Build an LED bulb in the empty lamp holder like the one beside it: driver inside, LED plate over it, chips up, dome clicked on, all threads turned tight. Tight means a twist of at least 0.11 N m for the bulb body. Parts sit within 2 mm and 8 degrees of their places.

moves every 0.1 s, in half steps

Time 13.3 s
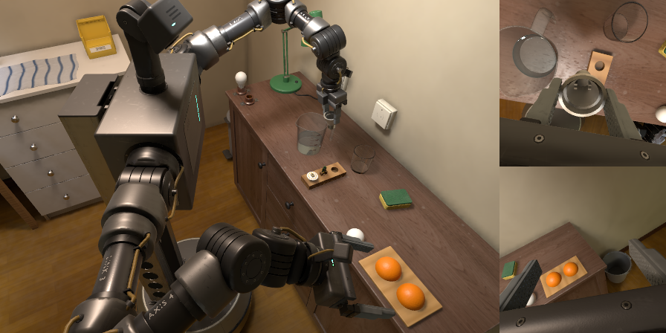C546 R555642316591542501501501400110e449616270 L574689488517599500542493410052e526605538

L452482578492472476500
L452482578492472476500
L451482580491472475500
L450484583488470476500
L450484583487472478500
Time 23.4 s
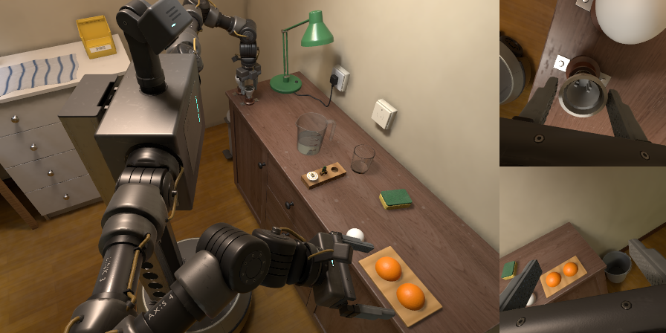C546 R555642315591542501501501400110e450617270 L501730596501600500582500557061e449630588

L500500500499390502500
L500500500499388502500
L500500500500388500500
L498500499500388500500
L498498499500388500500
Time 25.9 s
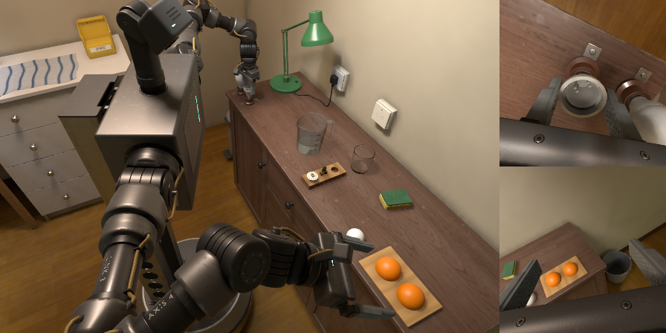C546 R555642316591542501501501400110e450617270 L501730596500600500451500587052e449631588

L500500500500612500500
L501500498500612500500
L501500498500612500500
L501500498500612500500
L501500498500612500500
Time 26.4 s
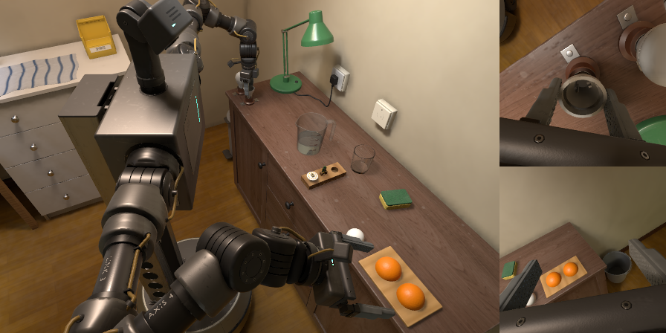C546 R555642316591542501501501400110e450617270 L501730596500600500543500590052e449630588

L501500498500612500500e497502501
L501500498500612500500
L501500498500612500500
L499500497500610500500
L499500497500612500500
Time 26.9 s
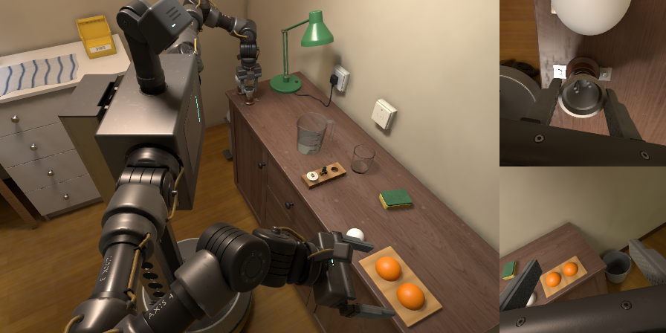C546 R555642316591542501501501400110e450617270 L501731596500600500599500516052e449630588

L499500497500612500500
L499500497500612500500
L499500497500610500500
L499500497500612500500
L499500497500612500500
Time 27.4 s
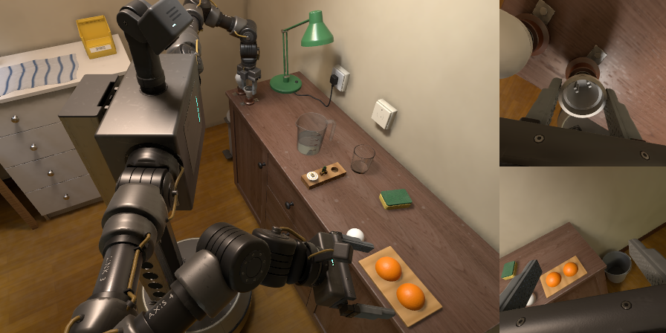C546 R555642316591542501501501400110e450617270 L501731596500600500568500427052e450629587

L499500497500610500500e497504501
L499500497500610500500
L499500497500612500500
L499500497500612500500
L498500499500610500500
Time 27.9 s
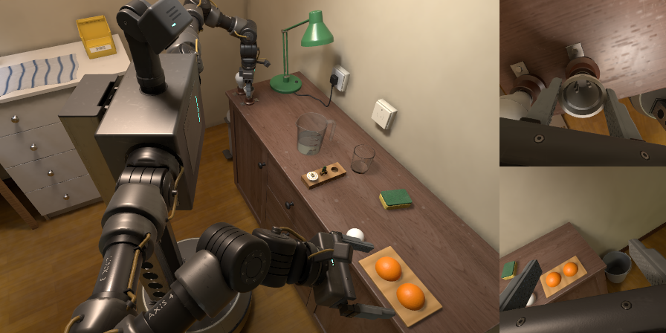C546 R555642316591542501501501400110e450617270 L501731596500600500489500401052e450630588

L498500499500612500500
L498500499500612500500
L498500499500612500500
L498500499500612500500
L498500499500606500500
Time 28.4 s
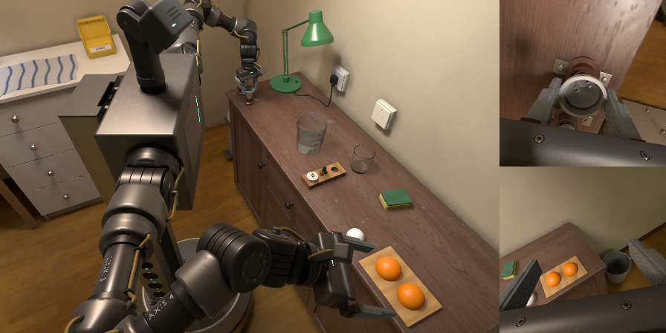C546 R555642316591542501501501400110e450617270 L501731596500600500408500461052e450629587

L498500499500568500500
L500498500500528500500
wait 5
L498496499
hold
hold
hold
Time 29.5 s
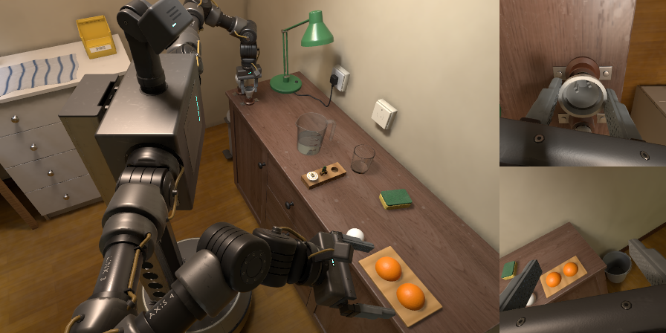C546 R555642316591542501501501400110e450617270 L501731596500600500402500481052e450628587

L498496499500500500510
L498496499500500500509
hold
L500500500
L502502501500494500500
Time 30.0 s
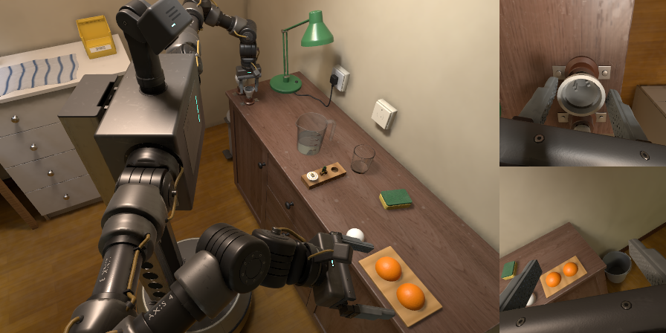C546 R555642315591542501501501400110e450617270 L501730596500600500402500481061e450628587

L502502501500458500500
L500500500500418500500
L498498499500394500500
L500498500500388500500
L500500500500388500500e493508502
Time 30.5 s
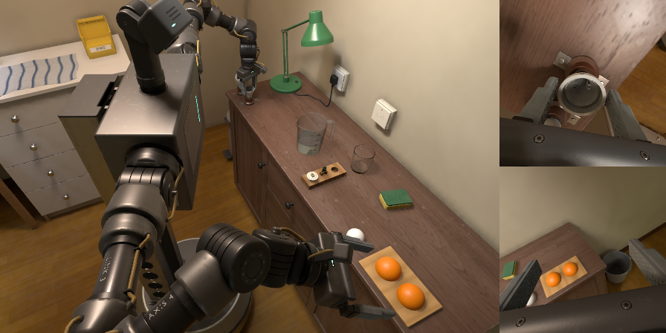C546 R555642315591542501501501400110e450617270 L501731596500600500427500432061e450629587

L500502500500388500500
L500500500500390500500
L500500500500390500500
L501500498500388500500
L501500498500388500500
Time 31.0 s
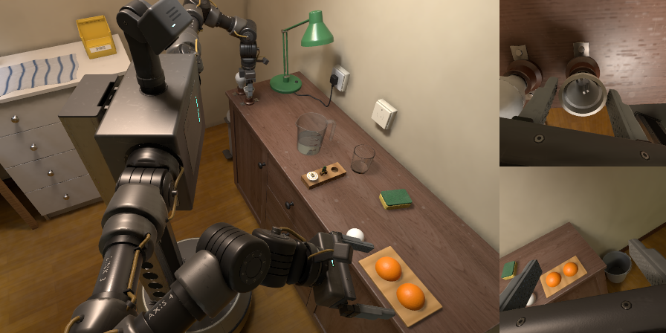C546 R555642316591542501501501400110e450617270 L501731596500600500523500403061e449630588

L500500500500388500500
L500500500500388500500
L500500500500388500500
L500500500500388500500
L500498500500388500500
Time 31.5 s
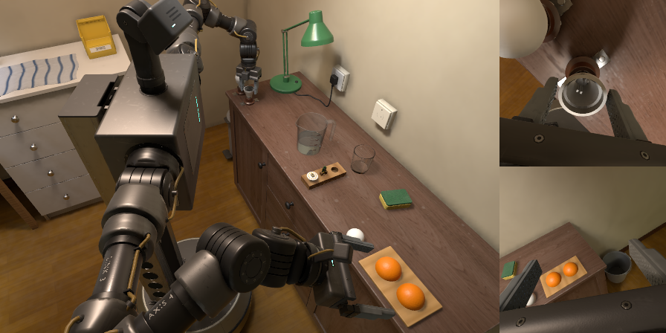C546 R555642316591542501501501400110e450617270 L501731596501600500593499464061e449630588

L500498500500388500500
L498500499499388502500
L498500499499388502500
L500500500500388500500
L500500500500388500500
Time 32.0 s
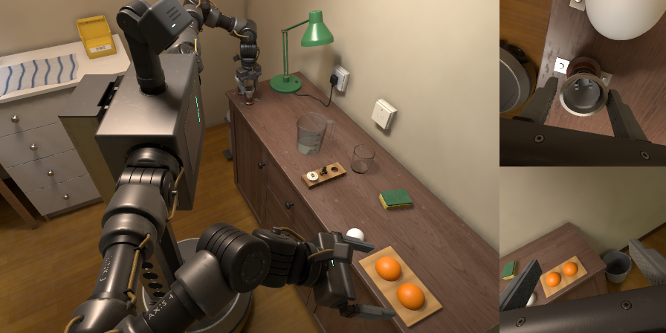C546 R555642316591542501501501400110e450617270 L501731596500600500582500557061e449630588

L500500500500388500500
L500500500500390500500
L500500500500388500500e497506501
L500500500500388500500
L500500500500388500500
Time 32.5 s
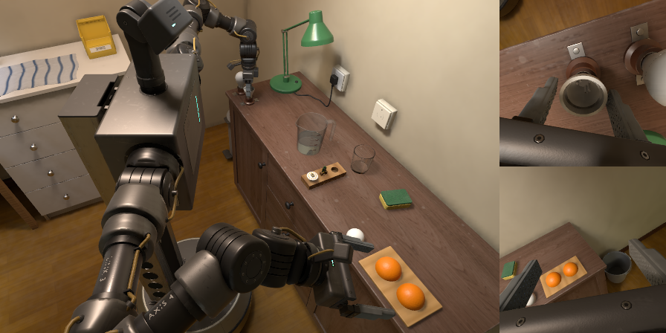C546 R555642315591542501501501400110e450617270 L501731596500600500499500600061e449631588

L500500500500390500500
L500500500500390500500
L500500500500390500500
L500500500500388500500
L500500500500394500500
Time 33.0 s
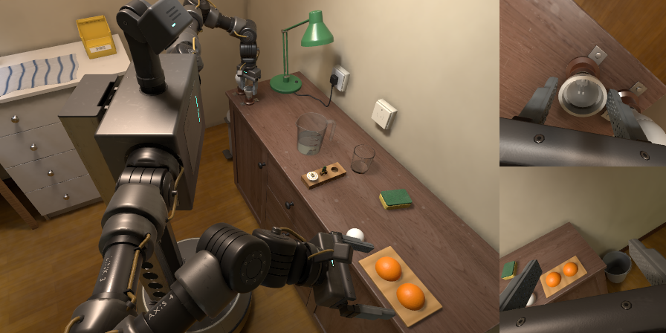C546 R555642315591542501501501400110e450617270 L501731596500600500418500557061e449631588

L500500500500430500500
hold
hold
L500498500500500500493
hold
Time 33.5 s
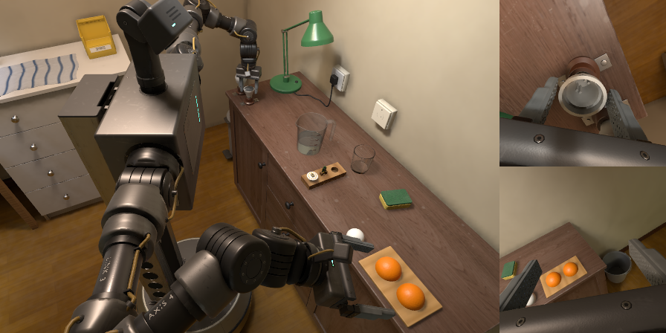C546 R555642315591542501501501400110e450617270 L501731596500600500404500529061e449631588

hold
L500500500498500499493
hold
hold
L500500500500508500500
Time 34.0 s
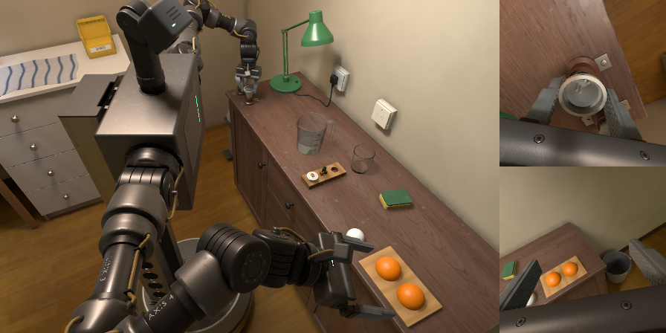C546 R555642315591542501501501400110e450617270 L501731596500600500404500529053e449631588

L500500500500546500493
L500500500500586500500
L500502500500610500500
L500502500500614500500e499506502
L500500500500616500500
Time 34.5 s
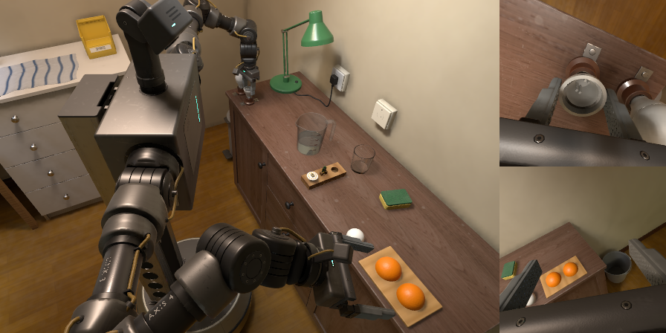C546 R555642315591542501501501400110e450617270 L501731596500600500453500588053e449631588

L500500500500618500500
L500500500500618500500
L501500498500616500500
L501500498500614500500
L501500498498616499500
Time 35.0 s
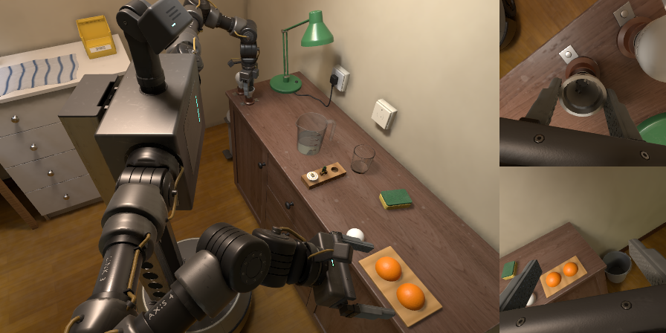C546 R555642316591542501501501400110e450617270 L501731596500600500550500587053e449631588

L501500498498616499500
L499500497500616500500
L499500497500616500500
L499500497498616499500
L499500497498618499500
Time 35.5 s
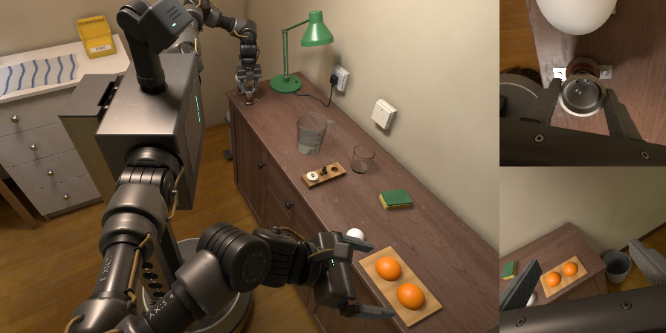C546 R555642316591542501501501400110e450617270 L501731596500600500600500504053e449630588

L499500497500618500500
L499500497500616500500
L499500497500616500500e497504501
L499500497500616500500
L499500497500618500500
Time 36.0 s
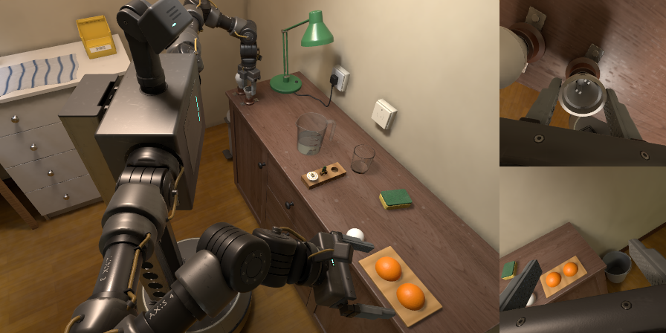C546 R555642316591542501501501400110e450617270 L501731596500600500558500418053e449630588

L499500497500618500500
L499500497500618500500
L498500499500616500500
L498500499500614500500
L498500499500616500500
